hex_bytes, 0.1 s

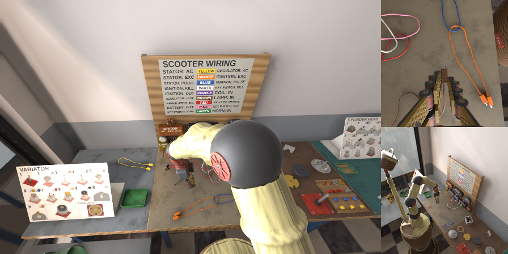R 1 751 409, 22 98 -2, -1 -2 -100, 11. Base. Camera 863, 0 65 76, 100 0 0

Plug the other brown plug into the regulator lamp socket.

7D17987F38377FB716FF5800800800
